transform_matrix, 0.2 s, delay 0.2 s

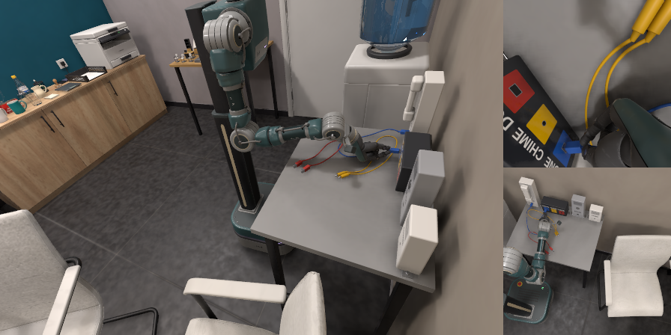R 571 -129 42, 92 38 -9, -9 -1 -100, 0, tips 8 44 123, 16 56 126, 6 44 69, -9 40 60, -21 40 55. Base. Camera 474 -906 624, -38 67 -64, 92 36 -17
matrix: 0.383 -0.093 0.919 0.571 -0.924 -0.014 0.383 -0.129 -0.023 -0.996 -0.092 0.042; gripper: 0.000; thumb: 0.008 0.044 0.123; index: 0.016 0.056 0.126; middle: 0.006 0.044 0.069; ring: -0.009 0.040 0.060; little: -0.021 0.040 0.055
base: 0.000 0.000 0.000

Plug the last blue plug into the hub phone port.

matrix: 0.376 -0.070 0.924 0.590 -0.927 -0.015 0.376 -0.131 -0.012 -0.997 -0.071 0.052; gripper: 0.001; thumb: 0.017 0.067 0.113; index: 0.022 0.030 0.113; middle: 0.006 0.044 0.064; ring: -0.010 0.041 0.057; little: -0.021 0.041 0.052
